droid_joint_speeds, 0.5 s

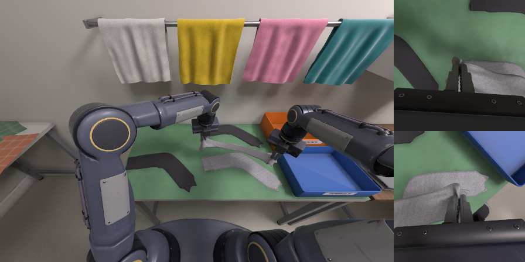R joints -6 2 -15 106 -22 69 42, 372 -333 148, 2 -3 -100, -69 -72 0, 3. L joints -36 39 3 79 -25 71 55, 479 -33 148, 14 2 -99, 15 -99 0, 3. Torso joints 385. Base. Head 0 45. Camera 53 -1 622, 71 0 -71, 0 -100 0

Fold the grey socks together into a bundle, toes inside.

[0.08, 0.04, -0.06, 0.07, 0.00, -0.15, -0.09, 1.00, -0.02, 0.08, -0.01, 0.04, -0.01, -0.10, 0.06, 0.99, 0.000, 0.000, 0.000, 0.000, 0.00, 0.00]
